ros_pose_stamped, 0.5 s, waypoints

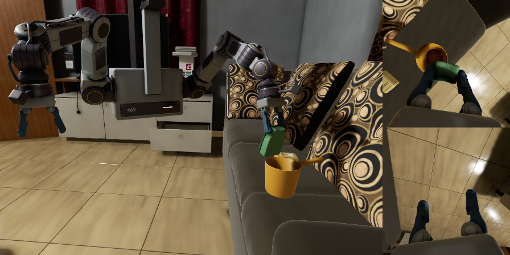R 360 -368 656, 0 0 -100, 0 -100 0, 72. L 539 249 642, 37 0 -93, -1 -100 0, 39. Base. Camera 1039 -270 826, -87 42 -27, 43 90 1
right_pose: {position: {x: 0.3599, y: -0.3681, z: 0.6565}, orientation: {x: -1.000, y: 0.000, z: 0.000, w: 0.000}}
right_gripper: {position: 0.0720}
left_pose: {position: {x: 0.5394, y: 0.2489, z: 0.6417}, orientation: {x: 0.982, y: -0.004, z: 0.186, w: 0.001}}
left_gripper: {position: 0.0392}
base: {forward: 0.0000, left: 0.0000, turn_left: 0.000}

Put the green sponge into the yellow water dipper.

right_pose: {position: {x: 0.3598, y: -0.3682, z: 0.6565}, orientation: {x: -1.000, y: 0.000, z: 0.000, w: 0.000}}
left_pose: {position: {x: 0.5491, y: 0.2923, z: 0.5716}, orientation: {x: 0.975, y: -0.005, z: 0.220, w: -0.001}}
left_gripper: {position: 0.0380}
base: {forward: -0.0002, left: 0.0001, turn_left: 0.000}
